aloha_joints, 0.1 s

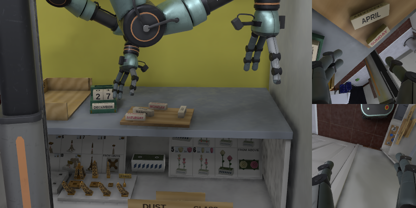R joints 15 -10 100 -10 -115 -92, 482 -188 288, 0 0 -100, 0 100 0, 126, tips 0 -75 146, 12 74 147, -12 74 147. L joints -23 39 83 65 -80 97, 211 387 98, -24 -42 -87, 39 -87 31, 91, tips 0 55 145, 12 -53 147, -12 -53 147. Torso joints 945. Base. Camera 21 -1159 519, 19 94 -29, 98 -20 -1
[-0.393, 0.683, 1.440, 1.135, -1.404, 1.692, 0.72, 0.000, 0.055, 0.145, 0.012, -0.053, 0.147, -0.012, -0.053, 0.147, 0.265, -0.166, 1.741, -0.177, -2.004, -1.602, 1.00, 0.000, -0.075, 0.146, 0.012, 0.074, 0.147, -0.012, 0.074, 0.147, 0.945, 0.000, 0.000, 0.000]

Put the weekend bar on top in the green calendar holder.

[-0.305, 0.636, 1.339, 1.174, -1.485, 1.928, 0.72, 0.000, 0.055, 0.145, 0.012, -0.053, 0.147, -0.012, -0.053, 0.147, 0.266, -0.166, 1.741, -0.177, -2.005, -1.602, 1.00, 0.000, -0.075, 0.146, 0.012, 0.074, 0.147, -0.012, 0.074, 0.147, 0.945, 0.000, 0.000, 0.000]
